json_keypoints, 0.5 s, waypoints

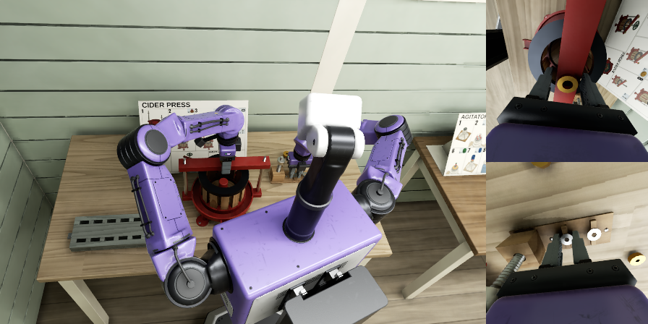R 467 -366 24, 0 0 -100, -33 -94 0, 23. L 468 -31 251, 0 -1 -100, 95 -33 0, 54. Base. Camera -198 320 1198, 53 -34 -78, -43 -90 9
{"right": {"points": [467.2, -365.7, 143.6, 474.0, -345.4, 23.6, 459.9, -385.8, 23.6]}, "left": {"points": [468.3, -30.5, 370.5, 503.2, -43.4, 250.6, 433.3, -19.2, 250.5]}, "base": [0.0, 0.0, 0.000]}

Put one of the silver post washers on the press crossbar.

{"right": {"points": [468.1, -363.7, 192.2, 471.3, -354.0, 72.2, 464.7, -373.1, 72.2]}, "left": {"points": [462.5, -20.7, 406.2, 497.7, -33.0, 286.3, 427.8, -8.8, 286.1]}}
